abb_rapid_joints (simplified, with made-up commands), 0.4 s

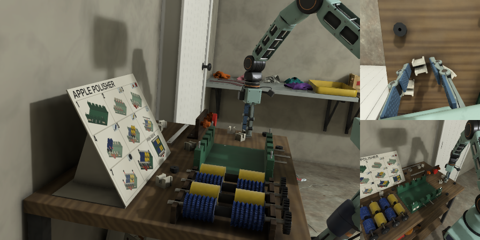R joints 26 46 -16 95 17 42 -67, 451 -323 31, 0 0 -100, -30 96 0, 50. Torso joints 366. Base. Camera 422 1154 400, 21 -95 -23, -97 -23 7
MoveAbsJ [25.9,45.6,-16.0,94.8,17.0,42.1,-67.2], v10, fine, tool0;
g_MoveTo 50.3;
Set_torso [365.9];
Set_base [0.0,0.0,0.0];

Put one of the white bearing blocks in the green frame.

MoveAbsJ [25.8,45.6,-16.1,94.7,17.1,42.3,-66.8], v10, fine, tool0;
g_MoveTo 20.3;
